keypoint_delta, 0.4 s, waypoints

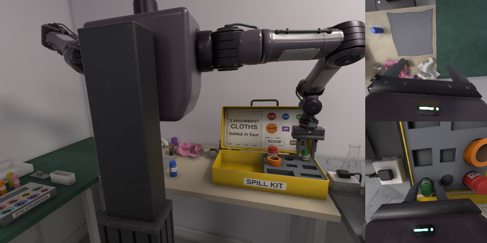R 508 350 786, -1 100 0, -94 0 35, 42. L -296 138 1045, 0 100 0, -86 0 51, 110. Base. Camera 450, -1 22 98, 100 5 0

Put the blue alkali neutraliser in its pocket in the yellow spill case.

R494467500516500494482499505 L500500500500500500500500500 B500500500
